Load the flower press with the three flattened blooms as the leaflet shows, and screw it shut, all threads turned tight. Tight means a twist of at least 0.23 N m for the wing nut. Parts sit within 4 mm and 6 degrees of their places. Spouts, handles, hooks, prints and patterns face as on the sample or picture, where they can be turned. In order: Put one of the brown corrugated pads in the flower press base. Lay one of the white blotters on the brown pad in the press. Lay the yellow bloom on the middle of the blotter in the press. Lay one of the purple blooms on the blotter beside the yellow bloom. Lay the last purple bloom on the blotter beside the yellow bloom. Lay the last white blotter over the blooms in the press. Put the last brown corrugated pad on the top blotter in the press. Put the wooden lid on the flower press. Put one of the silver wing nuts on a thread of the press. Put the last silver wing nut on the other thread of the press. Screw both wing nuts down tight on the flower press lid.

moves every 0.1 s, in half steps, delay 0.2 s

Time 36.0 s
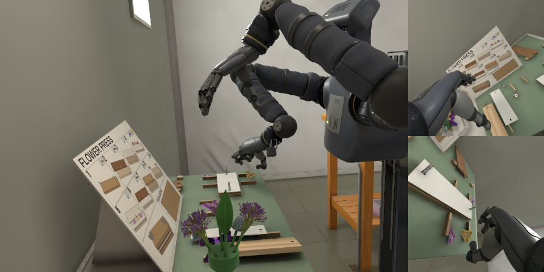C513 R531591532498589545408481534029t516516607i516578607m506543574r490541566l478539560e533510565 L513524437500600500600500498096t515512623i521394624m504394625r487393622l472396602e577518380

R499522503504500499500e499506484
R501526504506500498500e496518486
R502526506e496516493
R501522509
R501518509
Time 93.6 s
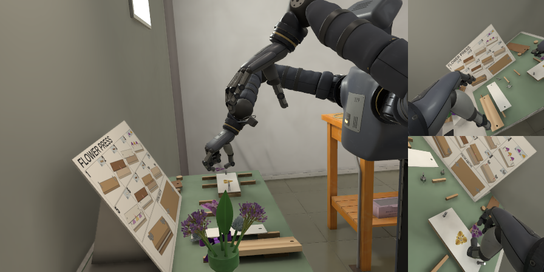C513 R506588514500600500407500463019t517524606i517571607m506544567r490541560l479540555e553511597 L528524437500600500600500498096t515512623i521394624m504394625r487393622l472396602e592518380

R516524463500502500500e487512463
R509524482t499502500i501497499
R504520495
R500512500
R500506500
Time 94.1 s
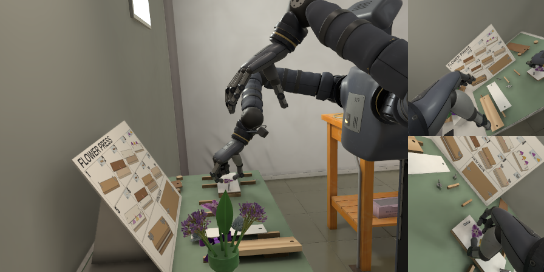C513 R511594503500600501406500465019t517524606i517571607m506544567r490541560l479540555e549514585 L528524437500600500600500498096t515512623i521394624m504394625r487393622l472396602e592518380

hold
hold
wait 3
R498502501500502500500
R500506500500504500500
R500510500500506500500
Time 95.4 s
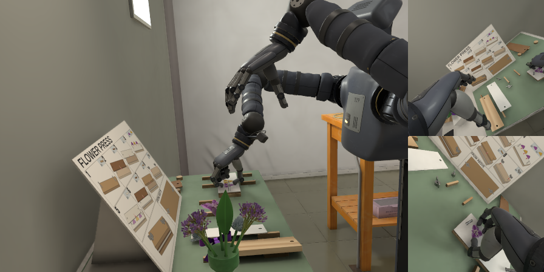C513 R510597503499600500405499470019t516524607i517571607m506544567r490541560l479540555e548517584 L528524437500600500600500498096t515512623i521394624m504394625r487393622l472396602e592518380

Rt500497500i500502500
Rt500496500i500504500
Rt499496500i499504500
Rt499497500
Ri499503500
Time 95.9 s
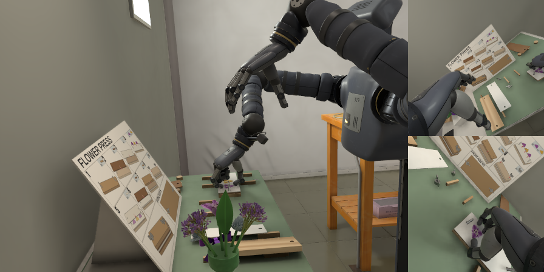C513 R510598503500600500405500470022t516522607i517573607m506544567r490541560l479540555e548518584 L528524437500600500600500498096t515512623i521394624m504394625r487393622l472396602e592518380

Rt500499500i500502500
hold
hold
hold
hold
hold
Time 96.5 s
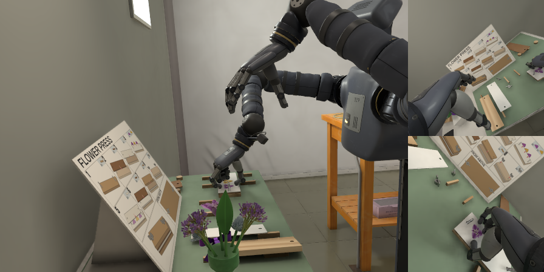C513 R510598503500600500405500470026t516519607i517577607m506544567r490541560l479540555e548518584 L528524437500600500600500498096t515512623i521394624m504394625r487393622l472396602e592518380

R500496500t500498500i500502500m500500503r500500502l500500502
R500492500m500500505
R500480500t500498500m500500505
R501470502i499500500m500500504r500500502l500500502
R508460509497504499500r500500502
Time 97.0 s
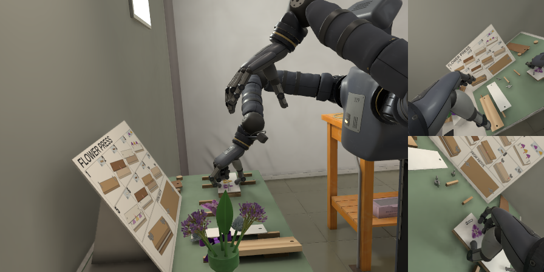C513 R510597503500600500405500470029t516517607i517578607m506544571r490541562l478540556e548517584 L528524437500600500600500498096t515512623i521394624m504394625r487393622l472396602e592518380

R519458518493508500500r500500502e513472527
R535466534486516500500m500500501r500500502l500500501
R551476550478522500500
R565488565476526500500
R571500570472530497500r500499501l501499501
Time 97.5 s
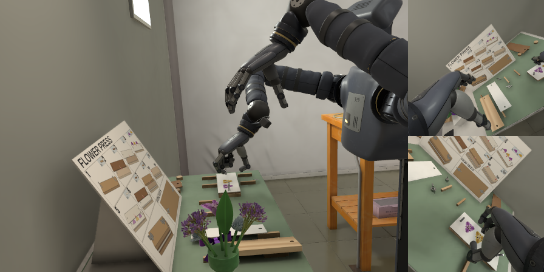C513 R516587508499600492402497479029t516517607i516578607m506544574r490541565l478540558e551512591 L528524437500600500600500498096t515512623i521394624m504394625r487393622l472396602e592518380

R562510560475526495500e534528576
R550520546481520496500e528528556
R532526527489512498500
R516526513493506497500
R503518505
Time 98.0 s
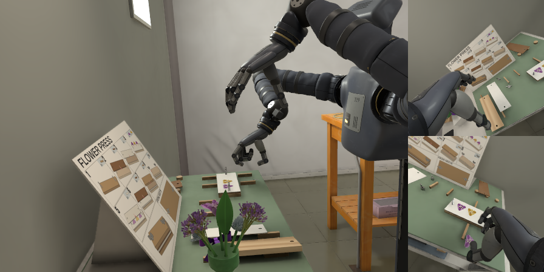C513 R532589523496595470400497502029t516517607i516578607m506544574r490540566l479539559e560518612 L528523437500600500600500498096t515512623i521394624m504394625r487393622l472396602e592518380

R501510502
R500504500
hold
hold
hold
R500500500
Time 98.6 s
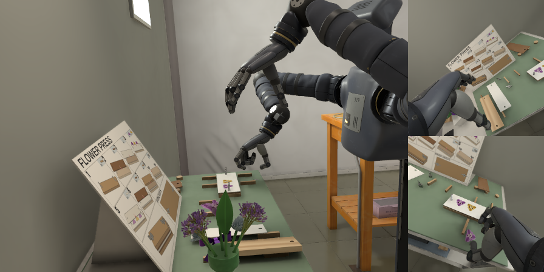C513 R533592523497595469400498504029t516517607i516578607m506544574r490540566l479539559e561522615 L528523437500600500600500498096t515512623i521394624m504394625r487393622l472396602e592518380

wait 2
R502506499
R501514497
R501522497
R501526497
R501526497
R499522496e492510488
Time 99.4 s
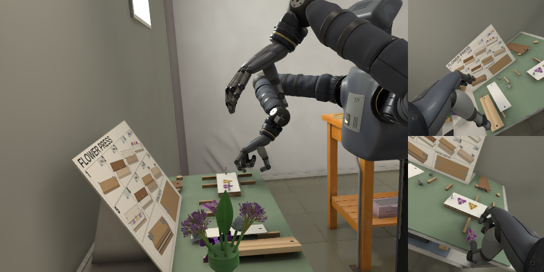C513 R533595523497595469400498503029t516517607i516578607m506544574r490540566l479539559e560525614 L528524437500600500600500498096t515512623i521394624m504394625r487393622l472396602e592518380

R499518496
R499514496
R501508497
hold
hold
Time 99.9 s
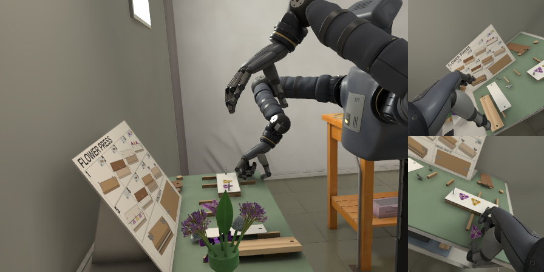C513 R533601522497595469400498503029t516517607i516578607m506544574r490540566l479539559e558528612 L528524437500600500600500498096t515512623i521394624m504394625r487393622l472396602e592518380

Rt501504500i501496501
R500500500t501510500i501489501
Rt500502500i500499500m500500499r500500499l500500499
Rt500501500i500498500m501500500r500500501l500500501
Rt500496499i500498499r500500501
Rt500499499m500500499r500500499l500500499
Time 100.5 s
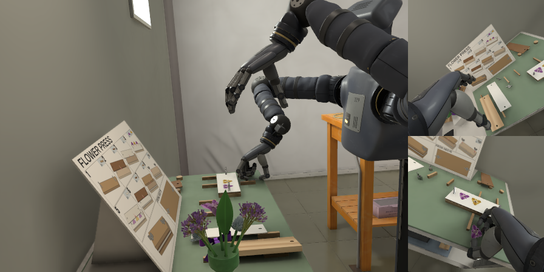C513 R533601522497595469400498504020t516523607i517571608m506544574r490540566l479539559e558529612 L528524437500600500600500498096t515512623i521394624m504394625r487393622l472396602e592518380

Rm500500498r500500497
Rt500503500i500497500m499500500r500500499l501500500
R500500500t501504501m500500501r500500501
Rl500500501
Rt501504500
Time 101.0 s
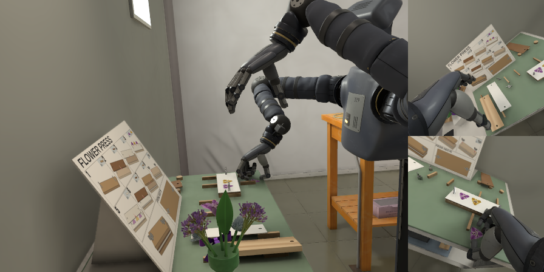C513 R533601522497595469400498504021t516520606i517569607m506544573r490540564l479539558e558529612 L528524437500600500600500498096t515512623i521394624m504394625r487393622l472396602e592518380

Rt500500499
Rt500500499i500498500m500500499r500500499l500500499
Ri500499500m500500501r500500501l501500500
Rt500501500m500500499r500500499l501500499
Rt500502500m500500501r500500501l500500501
Rt500501500i500499500m500500499r500500499l500500499
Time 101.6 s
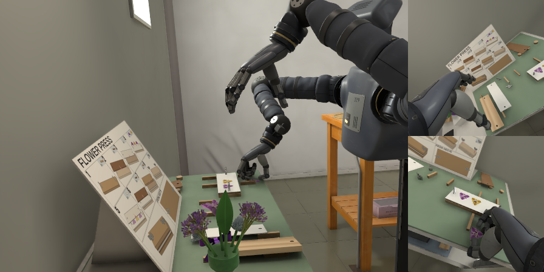C513 R533601522497595469400498504015t517525606i517567607m506543574r490540566l479539559e558529612 L528524437500600500600500498096t515512623i521394624m504394625r487393622l472396602e592518380

Rm500500499r500500499
Rt500501500i500501500m500500501r500500501l501500500
Ri500501500m500500501r500500501l500500501
Rl500500501
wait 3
R500498500
R500490500
R500482500
R500468500
R500456500
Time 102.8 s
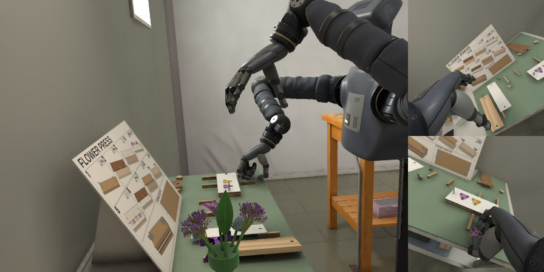C513 R533600522497595469400498504013t517527606i517567607m506543574r490540566l479539559e558528612 L528524437500600500600500498096t515512623i521394624m504394625r487393622l472396602e592518380

R502452499e507462500
R502452499
R502462499
R500474500
R498486501
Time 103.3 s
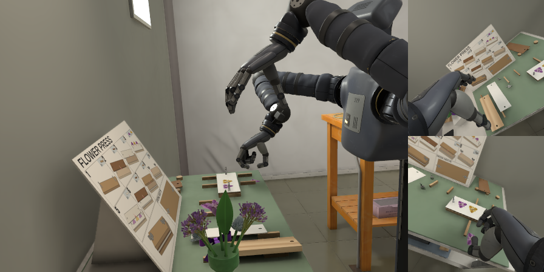C513 R533589522497595469400498504013t517527606i517567607m506543574r490540566l479539559e560520613 L528524437500600500600500498096t515512623i521394624m504394625r487393622l472396602e592518380

hold
R500500500
hold
hold
R500502500504502499500t500492501i499509500
R500504500509504499500t499489502i499511500
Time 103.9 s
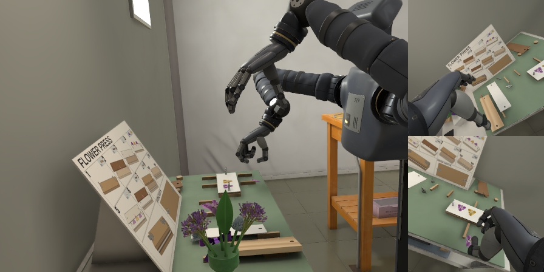C513 R533586522497595469400498504013t517527606i517567607m506543574r490540566l479539559e561518614 L528523437500600500600500498096t515512623i521394624m504394625r487393622l472396602e592518380

R500508500515508497500t499491501i499509500
R502514499523512494500
R501522497530514494500
R501526497531514496500e467484426
R502526499527512497500e474490436
